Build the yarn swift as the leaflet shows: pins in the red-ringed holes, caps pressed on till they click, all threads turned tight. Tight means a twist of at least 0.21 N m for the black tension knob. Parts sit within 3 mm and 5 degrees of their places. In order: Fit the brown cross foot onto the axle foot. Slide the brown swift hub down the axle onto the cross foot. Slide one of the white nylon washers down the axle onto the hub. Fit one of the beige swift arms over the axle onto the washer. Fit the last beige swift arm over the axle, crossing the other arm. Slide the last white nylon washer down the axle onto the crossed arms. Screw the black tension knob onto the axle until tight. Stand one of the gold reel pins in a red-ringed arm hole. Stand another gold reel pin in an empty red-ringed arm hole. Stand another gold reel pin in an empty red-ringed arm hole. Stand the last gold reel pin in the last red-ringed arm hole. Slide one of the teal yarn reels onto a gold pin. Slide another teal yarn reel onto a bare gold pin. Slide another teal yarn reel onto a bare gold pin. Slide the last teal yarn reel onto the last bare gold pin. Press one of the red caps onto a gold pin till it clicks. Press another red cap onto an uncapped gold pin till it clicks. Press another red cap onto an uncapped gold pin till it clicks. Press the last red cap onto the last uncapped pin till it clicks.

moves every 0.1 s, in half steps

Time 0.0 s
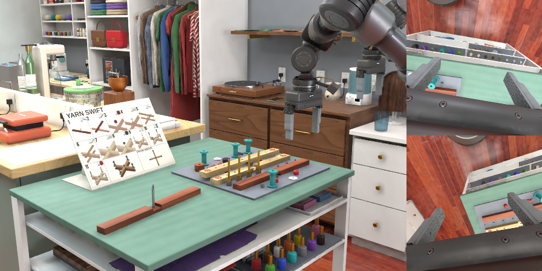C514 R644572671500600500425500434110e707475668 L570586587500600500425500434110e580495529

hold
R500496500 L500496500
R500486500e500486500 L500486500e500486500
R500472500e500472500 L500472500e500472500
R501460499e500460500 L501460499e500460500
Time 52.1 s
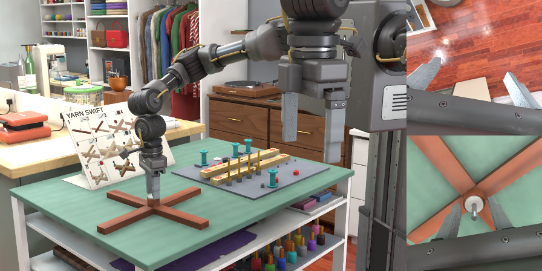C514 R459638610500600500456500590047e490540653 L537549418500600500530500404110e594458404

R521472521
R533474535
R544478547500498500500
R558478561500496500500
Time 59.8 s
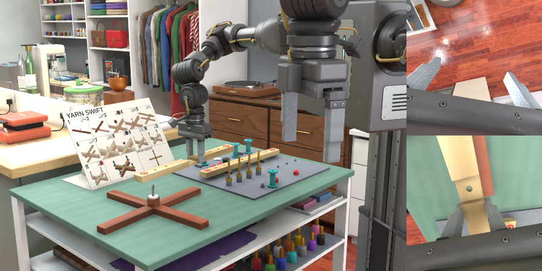C514 R490619635500600500425500566035e518521684 L537549418500600500530500404110e594458404

R426502415
R428506414499498501500
R432510418500496503500
R442514428
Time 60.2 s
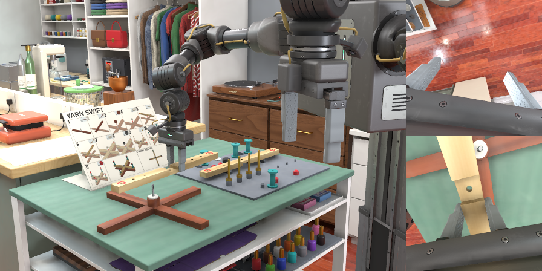C514 R476621618500600500423500564035e499523669 L537549418500600500530500404110e594458404

R455516444500498500500
R467518462
R482518479
R491514489
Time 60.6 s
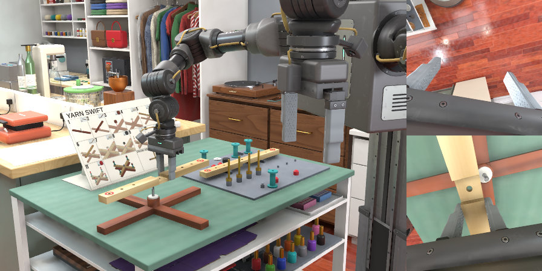C514 R470625611500600501423500564035e491526660 L537549418500600500530500404110e594458404

R497508497
R499504499
R500500500
hold
hold
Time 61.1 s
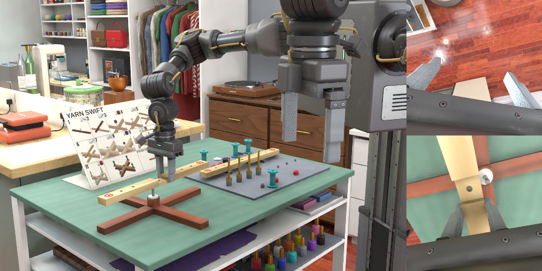C514 R469626611500600500423500564035e491527659 L537549418500600500530500404110e594458404

hold
R493500507
R483500517
R476502524
R475504526
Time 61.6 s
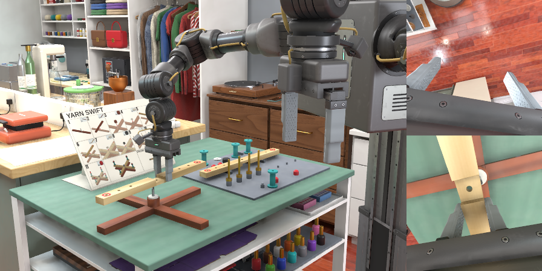C514 R466626614500600500423500564035e491527660 L537549418500600500530500404110e594458404

R482510518
R492512509
R499512501
R501510499
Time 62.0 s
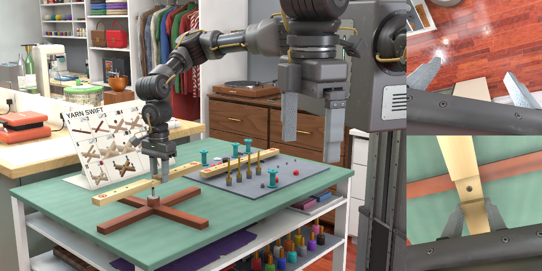C514 R464628616500600500423500564035e492528660 L537549418500600500530500404110e594458404

hold
hold
hold
R500504500
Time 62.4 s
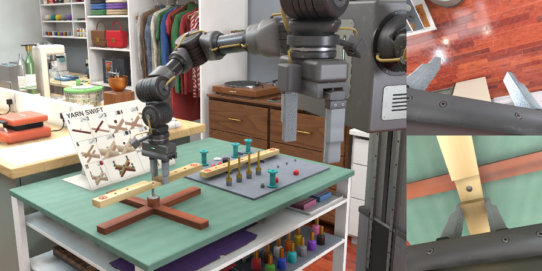C514 R464629616500600500423500564035e491528660 L537549418500600500530500404110e594458404

R500508500499500501500
R500512500
R500510500
R501508499
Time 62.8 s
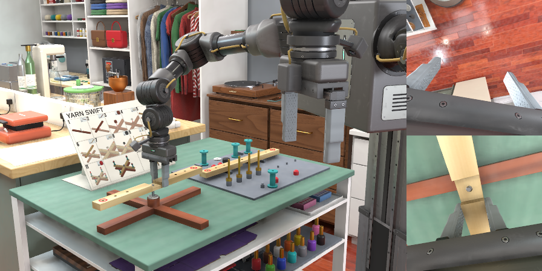C514 R464632616500600500423500564035e492529659 L537549418500600500530500404110e594458404

R501506499
hold
hold
hold
R500504500
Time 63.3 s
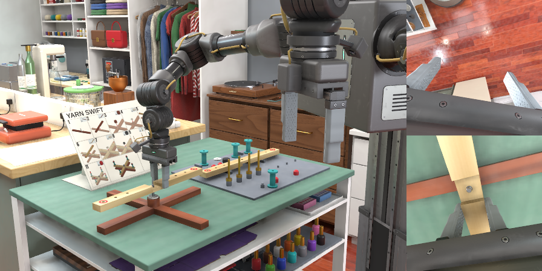C514 R464633616500600500423500564035e491530659 L537549418500600500530500404110e594458404

R500512500
R500518500e496504493
R500518500
R500516500
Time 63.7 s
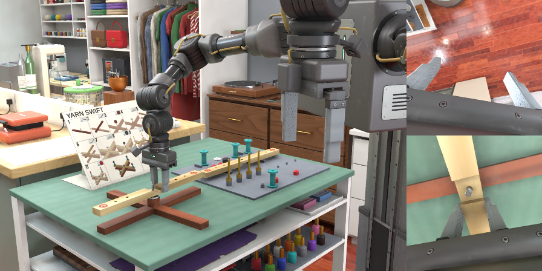C514 R464636616500600500423500564035e491531658 L537549418500600500530500404110e594458404

R501512501
R501506501
hold
hold
R500502500500500500516
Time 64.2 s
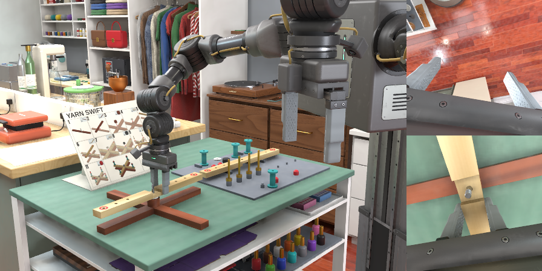C514 R464638616500600500423500564035e491532658 L537549418500600500530500404110e594458404

hold
hold
hold
hold
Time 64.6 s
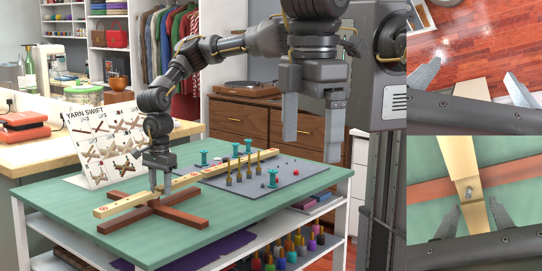C514 R464638616500600500423500564051e491532658 L537549418500600500530500404110e594458404

hold
R501492499
R501482499
R503472503
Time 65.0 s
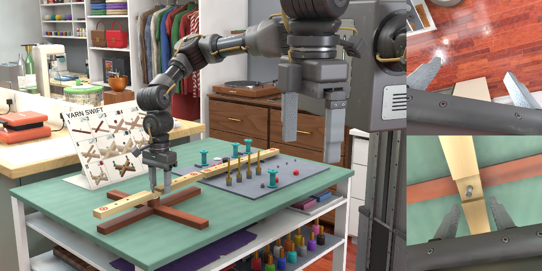C514 R464636616499600500423500564051e491531658 L537549418500600500530500404110e594458404

R507470510
R517474523
R533480544
R548486565
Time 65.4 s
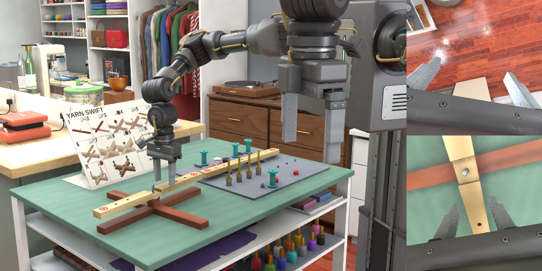C514 R469631622499600500423500564051e495528664 L537549418500600500530500404110e594458404

R561490580500502500500
R568494590500504500500
R570496592
R570498592500502497500
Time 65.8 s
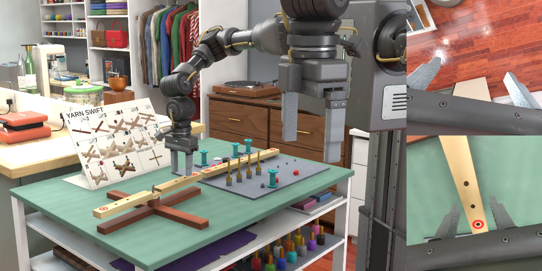C514 R482630640499600500424500565051e510525678 L537549418500600500530500404110e594458404

R570498592501502499500
R568500590500504500500
R570500592
R570500592500502500500
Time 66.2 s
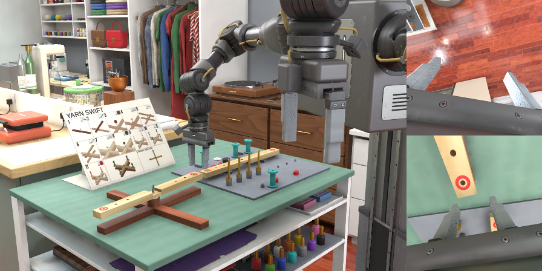C514 R496630658500600500425500567051e529522689 L537549418500600500530500404110e594458404

R568500590500502500500
R567502592500504500500e591480528
R568502593e591482522 Le501504501
R568502590500502500500e585482519
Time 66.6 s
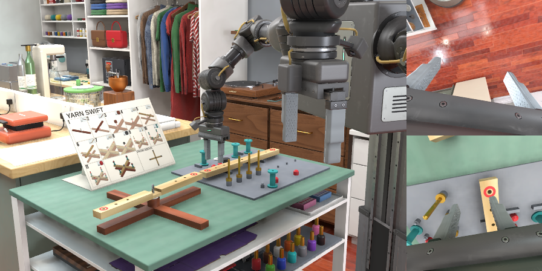C514 R508630674500600500427500568051e547517695 L537549418500600500530500404110e595459404

R568502590500504500500e575480512
R568506590e568482508
R568506590
R570508592500502500500
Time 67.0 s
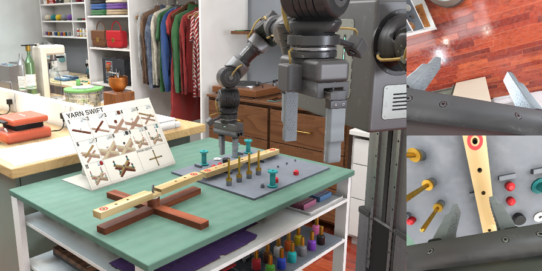C514 R524631695500600500428500569051e562514697 L537549418500600500530500404110e594458403

R570510592500504500500
R567512589e531496500
R563516585e525506500
R553518572500502500500
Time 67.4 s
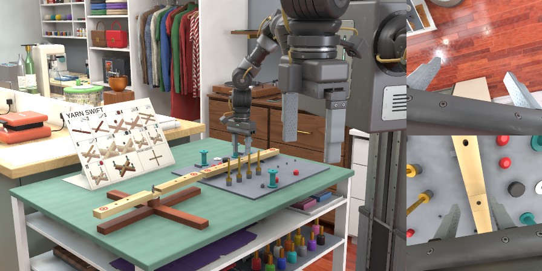C514 R537634713500600499429500571051e568512697 L537549418500600500530500404110e594459404

R543520556
R528520539
R517518523
R507514513
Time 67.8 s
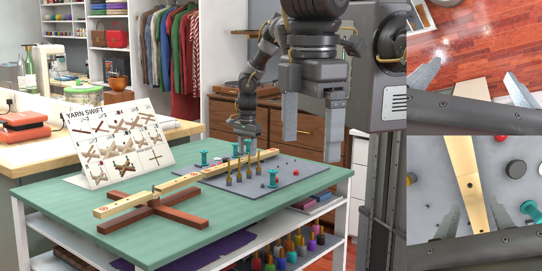C514 R543638720500600499430501571051e568515697 L537549418500600500530500404110e595459404

R504510504
hold
hold
hold
hold
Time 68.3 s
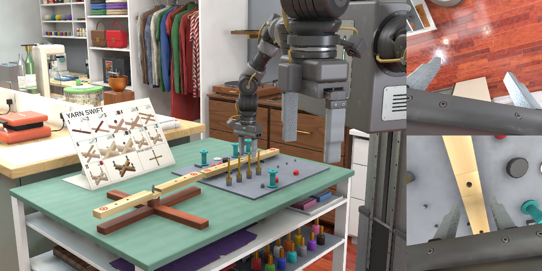C514 R543639720500600500430500571051e568516697 L537549418500600500530500404110e595459404

R499514499501502499500
R496524501503502500500e499524499 Le499500499
R490518516507502501500e541546496
R496516513e581578490
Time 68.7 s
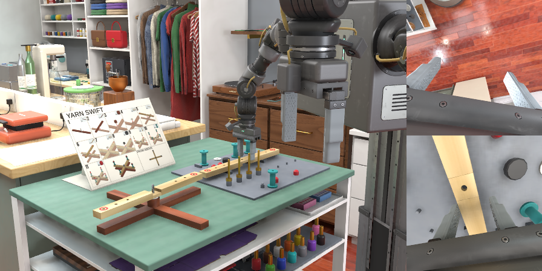C514 R542642722500600503431498572051e570520697 L536549418500600500530500404110e594458403

R507522490497500500500e581596484
R508522480e544566487
Re518528493
R497500497499500499500
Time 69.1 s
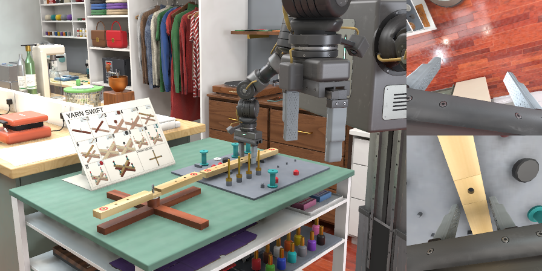C514 R543645720500600501430499572051e580533695 L537549418500600500530500404110e594458403

hold
hold
R503488500
R504476501
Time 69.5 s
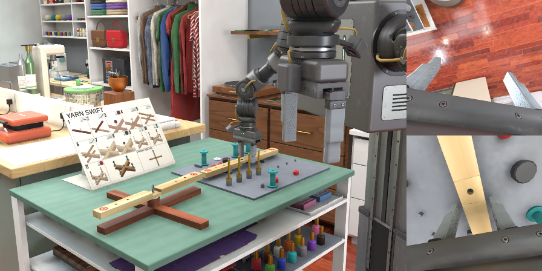C514 R542644720500600500430500572051e580533695 L537549418500600500530500404110e594459403

R503470503500498500500
R497476503
R497494503500498500500
R499512501500498500500
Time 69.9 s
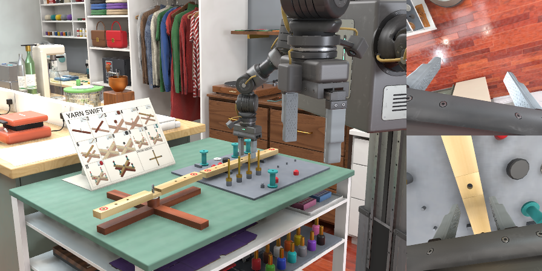C514 R543641720500600500429500571051e581529695 L537549418500600500530500404110e594458403

R500524500
R499524501
R500518500
R500510500
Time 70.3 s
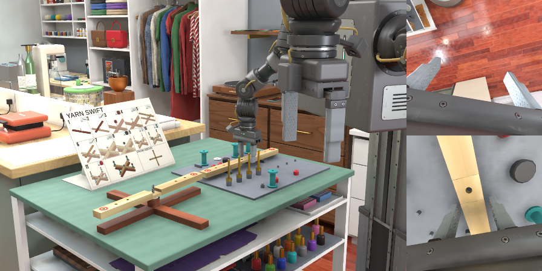C514 R542645720500600500429500571051e579532695 L537549418500600500530500404110e594459403

hold
R500500500
hold
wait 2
R500500500500500500460
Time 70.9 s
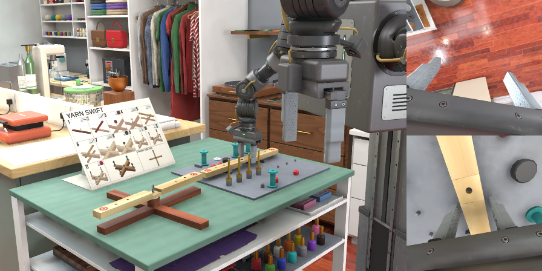C514 R542645720500600500429500571051e579533695 L537549418500600500530500404110e594459403

R500500500500500500460
R500498500500500500460
R500498500500500500460
R500500500500500500464
hold
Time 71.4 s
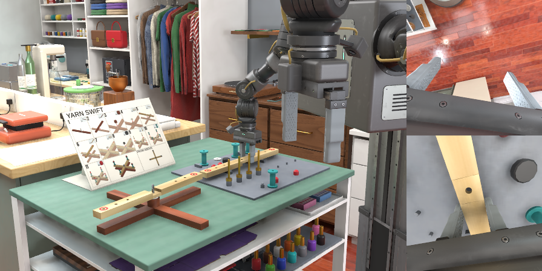C514 R542645720500600500429500571035e579532695 L537549418500600500530500404110e594459403

R500492500
R500480500
R499464499e517480500
R500454497
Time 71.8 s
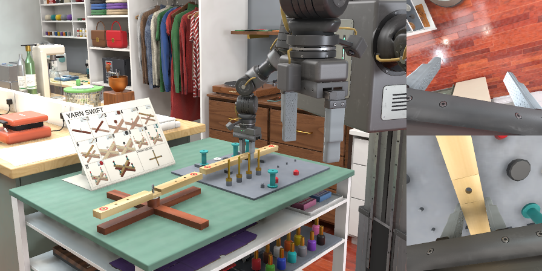C514 R542640720500600500429500571035e580530695 L537549418500600500530500404110e594458403

R500448494500502500500
R497452492500504500500
R491456486500508500500
R486462480499510501500
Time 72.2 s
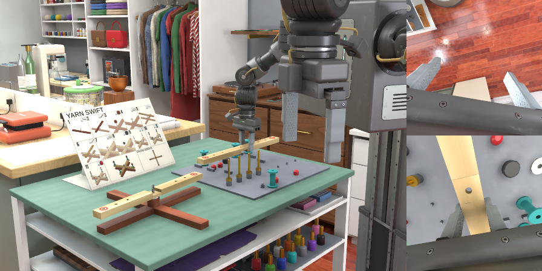C514 R541631718500600501432500573035e584524695 L537549418500600500530500404110e594458403

R479462468499514501500e513488499
R472462458500520500500e506498500
R460462441500526500500
R449464421499532501500
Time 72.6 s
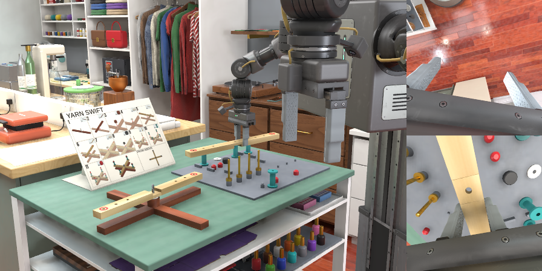C514 R536625711500600501442499582035e585523695 L537549418500600500530500404110e594458403

R439470405499536501500
R435478401497538500500e458512506
R433484400497538500500e436504507
R433488400500540500500e424490509
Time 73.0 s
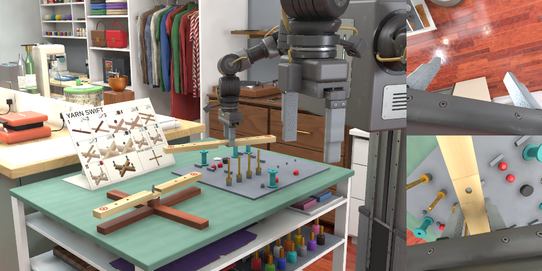C514 R521619689500600500469500595035e577524696 L537549418500600500530500404110e594458403

R436494400500540500500
R435498398499538501500
R433498397499538501500
R435500398499538501500
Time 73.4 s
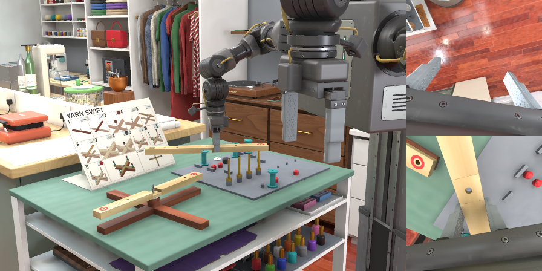C514 R508619669500600501497499600035e557522697 L537549418500600500530500404110e594459403

R433502400499540501500
R435504401499540499500
R433504397499540499500
R435504398500538500500
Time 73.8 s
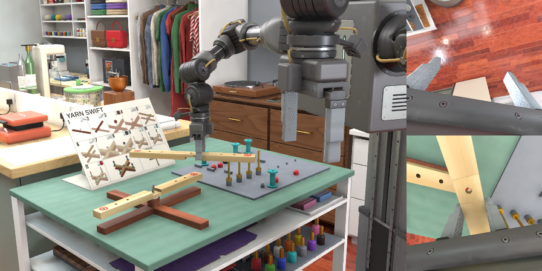C514 R496620651501600500522500598035e530520690 L537549418500600500530500404110e594459403

R435506398500538503500
R436506400500540503500
R439508403499538501500
R440508410499536501500
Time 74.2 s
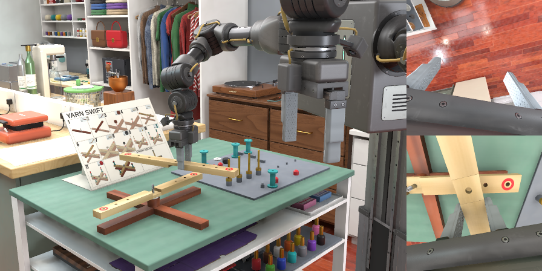C514 R481622628500600500551500586035e507520676 L537549418500600500530500404110e594459403

R450508425500528500500
R462506439500520500500e446500446
R470506453500514500500e457502452
R476506462500510503500e469502463
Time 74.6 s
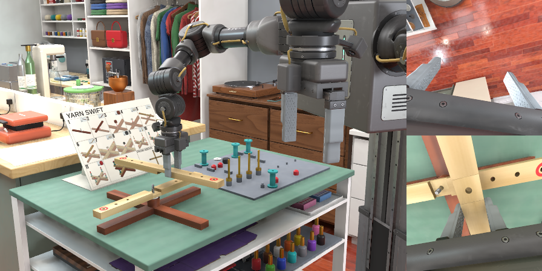C514 R474624617501600500562500578035e495521664 L537549418500600500530500404110e594459403

R480508469500506503500
R484510476500504500500
R489508483500502500500
R494506492
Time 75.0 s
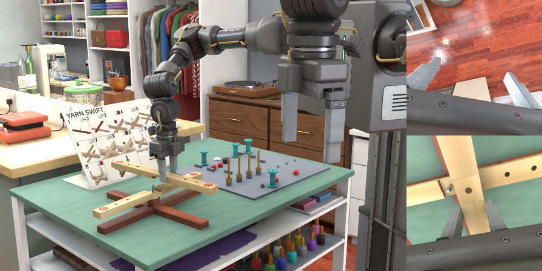C514 R471626612500600500564500577035e490523659 L537549418500600500530500404110e594459403

hold
hold
hold
R493502490
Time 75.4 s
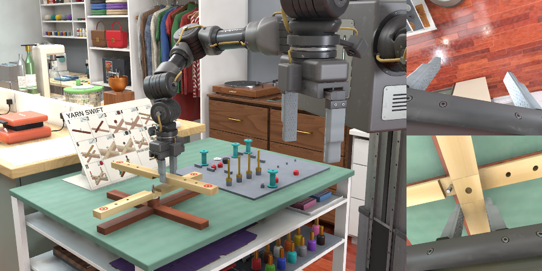C514 R471626612500600500564500577035e490523659 L537549418500600500530500404110e594459403

R486506477
R476508465
R472510461
R479514470
